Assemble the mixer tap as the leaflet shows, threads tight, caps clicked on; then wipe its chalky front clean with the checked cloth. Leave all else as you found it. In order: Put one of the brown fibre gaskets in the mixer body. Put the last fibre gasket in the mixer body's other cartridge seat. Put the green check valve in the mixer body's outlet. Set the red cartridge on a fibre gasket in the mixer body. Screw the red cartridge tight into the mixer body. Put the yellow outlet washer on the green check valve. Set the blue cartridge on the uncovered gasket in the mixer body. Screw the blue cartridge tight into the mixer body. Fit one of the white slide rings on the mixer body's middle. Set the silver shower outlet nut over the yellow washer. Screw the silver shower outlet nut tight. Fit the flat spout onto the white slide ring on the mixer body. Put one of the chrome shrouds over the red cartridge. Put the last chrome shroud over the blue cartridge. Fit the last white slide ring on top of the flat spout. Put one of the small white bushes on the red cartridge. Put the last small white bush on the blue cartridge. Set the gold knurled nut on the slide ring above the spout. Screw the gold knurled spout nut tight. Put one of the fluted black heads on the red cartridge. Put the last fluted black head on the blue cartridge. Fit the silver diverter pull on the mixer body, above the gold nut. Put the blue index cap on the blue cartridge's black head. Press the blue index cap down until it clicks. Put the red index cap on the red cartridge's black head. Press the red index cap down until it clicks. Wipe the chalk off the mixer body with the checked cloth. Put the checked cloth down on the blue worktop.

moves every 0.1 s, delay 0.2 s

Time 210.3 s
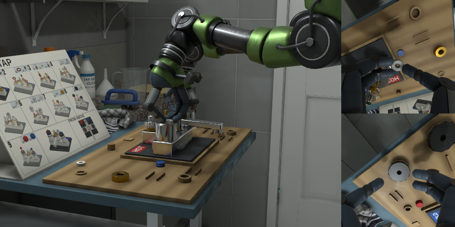C512 R505581636500600500564500423050t500466631i512533632m488533632e595509589 L497563529500600499423500437012t500515629i512484631m488488631e573512481

L499486526501525500500
L498487525500525500500
L499489524500523500500
L499492521500521500500
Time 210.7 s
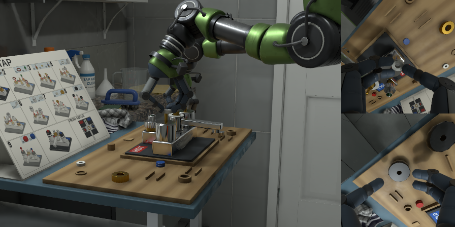C512 R505581636500600500564500423050t500466631i512533632m488533632e595509589 L496558538500600500408500461012t500515629i512484631m488488631e571511482

L499494516501516500500
L500496511501512500500
hold
hold
